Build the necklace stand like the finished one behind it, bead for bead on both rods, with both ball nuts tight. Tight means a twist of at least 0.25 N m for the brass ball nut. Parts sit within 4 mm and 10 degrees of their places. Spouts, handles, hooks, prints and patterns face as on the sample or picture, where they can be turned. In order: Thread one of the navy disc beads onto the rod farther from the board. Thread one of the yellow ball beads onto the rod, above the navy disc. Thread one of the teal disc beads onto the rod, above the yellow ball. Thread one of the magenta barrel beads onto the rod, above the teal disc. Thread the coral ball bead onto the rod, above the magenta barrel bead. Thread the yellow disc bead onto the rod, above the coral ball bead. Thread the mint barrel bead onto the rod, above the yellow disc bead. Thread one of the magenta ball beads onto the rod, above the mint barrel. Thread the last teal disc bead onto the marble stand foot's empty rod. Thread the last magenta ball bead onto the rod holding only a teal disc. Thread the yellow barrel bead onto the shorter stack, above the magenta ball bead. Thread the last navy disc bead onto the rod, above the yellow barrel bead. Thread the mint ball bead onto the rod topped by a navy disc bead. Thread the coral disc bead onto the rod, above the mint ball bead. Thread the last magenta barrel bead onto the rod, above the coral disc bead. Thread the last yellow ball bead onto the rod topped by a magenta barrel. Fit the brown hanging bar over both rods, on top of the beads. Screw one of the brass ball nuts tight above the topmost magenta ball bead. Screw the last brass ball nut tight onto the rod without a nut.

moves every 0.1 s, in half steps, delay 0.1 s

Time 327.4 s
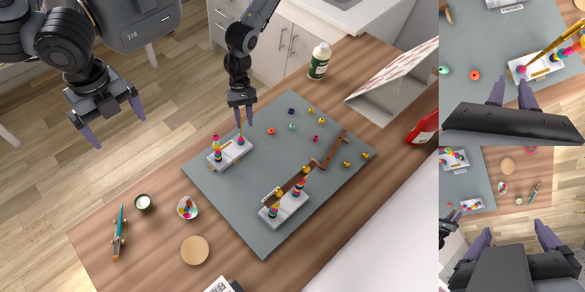C557 R440618339500600500423500437094e410559409 L511702403510587451402500482030e546611489

L599508534500490500500
L602506535500490500500
L604508536500488500500
L604508536500488500500
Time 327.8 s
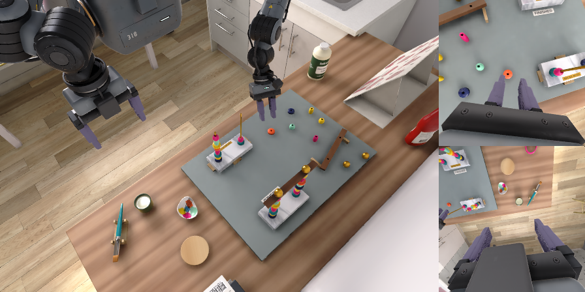C557 R440618339500600500423500437094e410559409 L533704411513587452404500474030e552613505

L602506535500488500500e509506560
L604506536500490500500e506506553
L603506533500490500500e504506547
L597508533500488500500
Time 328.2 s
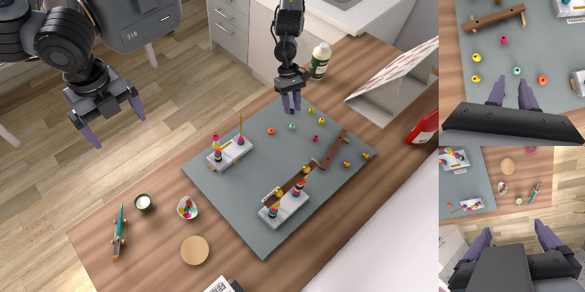C557 R440618339500600500423500437094e410559409 L556705419517587453406500466030e554615518

L581506528500490500500
L565504521500494500500
L540506513501496498500
L519510506
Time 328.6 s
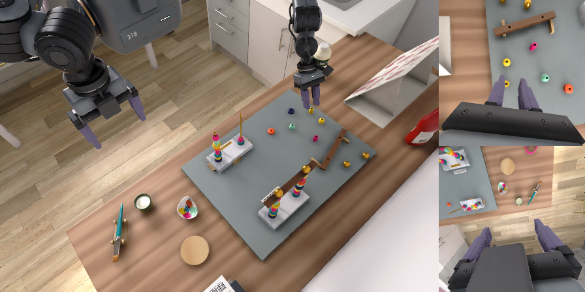C557 R440618339500600500423500437094e410559409 L573706424520587454408500460030e554617525

L506512502
L500510500
L500506500
hold
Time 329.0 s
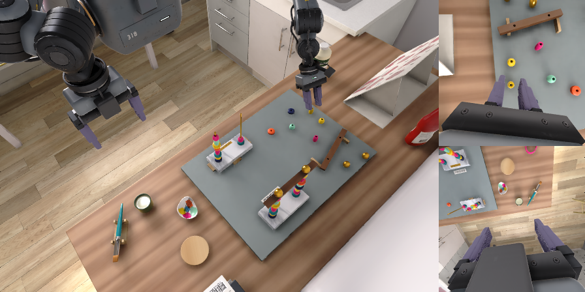C557 R440618339500600500423500437094e410559409 L574709425521587455409500459030e555618525

hold
hold
L500504500
L501510498
L501522498
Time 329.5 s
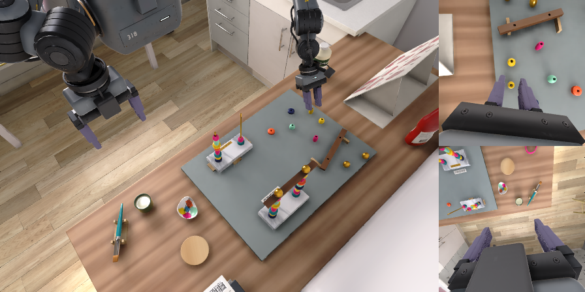C557 R440618339500600500423500437094e410559409 L575709425521587455409501459030e555618525

L500532500500500500483
L500530500
L500522500
hold
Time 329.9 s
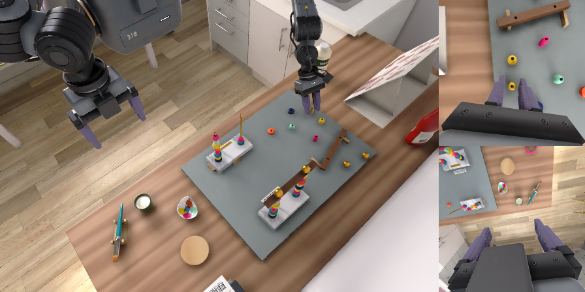C557 R440618339500600500423500437094e410559409 L575715424521587455409501459030e555621523

hold
L500500500
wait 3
L500496500
L500488500
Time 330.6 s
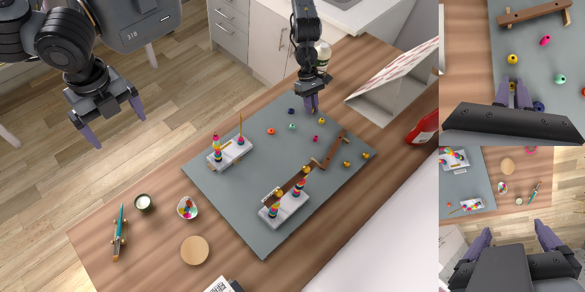C557 R440618339500600500423500437094e410559409 L575716425521587455409501459015e555621523

L500470500
L494450498
L477436488499502502500
L453430478499504502500
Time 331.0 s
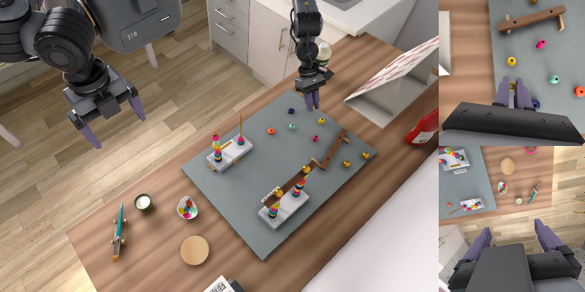C557 R440618339500600500423500437094e410559409 L574710424521587455409501459015e555619524

L433434469500508500500
L423440462501510498500
L418444463500508500500
L418444463500508500500e491462461
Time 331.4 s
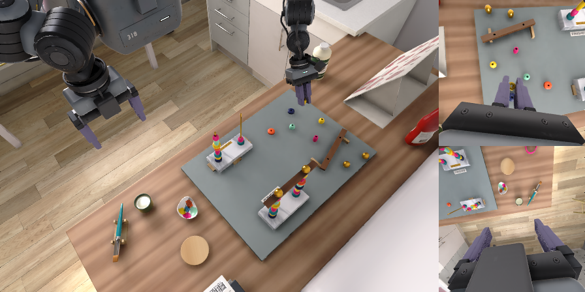C557 R440618339500600500423500437094e410559409 L561695418518586453407500464015e554613522

L418444463500510500500e487458455
L419442461502510501500
L418444463502510501500
L416444462500510500500
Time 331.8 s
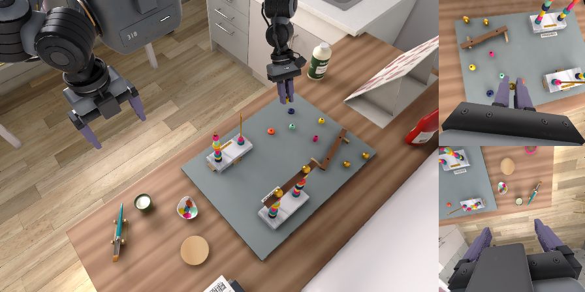C557 R440618339500600500423500437094e410559409 L542683410515587452404500471015e551604513

L416446462500508500500
L416448462499508502500
L414458461499508502500e469464445
L414470461500510500500e464466441
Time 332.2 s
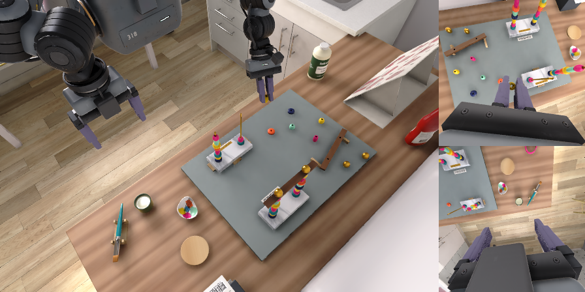C557 R440618339500600500423500437094e410559409 L524670402512586451403500477015e546597501

L426486464500508500500
L444498474500506500500
L465504485500504500500
L483504493
